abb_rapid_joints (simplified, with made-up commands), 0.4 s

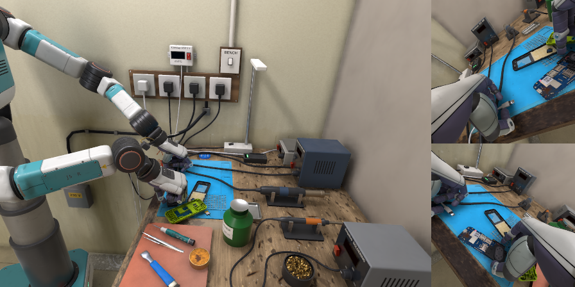R joints 6 35 -5 95 33 -58 19, 509 -336 21, 2 17 -99, 99 -14 0, 23, tips 15 18 122, 15 76 123, 6 37 86, -9 31 78, -18 32 70. L joints 60 -6 -94 55 27 -54 72, 558 -175 4, 0 -3 -100, -98 22 -1, 7, tips 17 -29 104, 18 -66 105, 7 -36 87, -9 -31 78, -18 -32 70. Torso joints 483. Camera 410 -900 482, 34 83 -43, 93 -36 4
T_ROB_R: MoveAbsJ [6.1,34.6,-5.1,94.7,33.1,-57.6,18.9], v10, fine, tool0;
T_ROB_R: g_MoveTo 23.4;
T_ROB_R: Set_thumb [15.3,18.2,122.4];
T_ROB_R: Set_index [15.5,76.5,123.3];
T_ROB_R: Set_middle [6.5,36.7,86.3];
T_ROB_R: Set_ring [-8.7,31.3,78.1];
T_ROB_R: Set_little [-18.4,32.0,70.2];
T_ROB_L: MoveAbsJ [59.6,-6.0,-93.7,55.2,26.6,-53.6,71.6], v10, fine, tool0;
T_ROB_L: g_MoveTo 6.5;
T_ROB_L: Set_thumb [17.3,-29.5,103.9];
T_ROB_L: Set_index [18.0,-66.0,105.0];
T_ROB_L: Set_middle [6.6,-36.0,87.2];
T_ROB_L: Set_ring [-8.6,-31.5,78.1];
T_ROB_L: Set_little [-18.2,-32.0,70.3];
Set_torso [482.8];

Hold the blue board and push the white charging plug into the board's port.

T_ROB_R: MoveAbsJ [6.1,34.4,-5.3,94.1,33.0,-57.0,18.7], v10, fine, tool0;
T_ROB_R: g_MoveTo 23.8;
T_ROB_R: Set_thumb [15.4,17.9,122.5];
T_ROB_R: Set_index [15.5,76.7,123.2];
T_ROB_R: Set_middle [6.5,36.7,86.4];
T_ROB_R: Set_ring [-8.8,31.1,77.6];
T_ROB_R: Set_little [-18.0,32.3,70.8];
T_ROB_L: MoveAbsJ [59.4,-6.2,-93.7,54.6,26.4,-53.2,71.6], v10, fine, tool0;
T_ROB_L: g_MoveTo 6.4;
T_ROB_L: Set_thumb [17.3,-29.9,104.1];
T_ROB_L: Set_index [17.8,-66.8,105.1];
T_ROB_L: Set_ring [-8.7,-31.4,78.1];
T_ROB_L: Set_little [-17.6,-32.2,70.7];
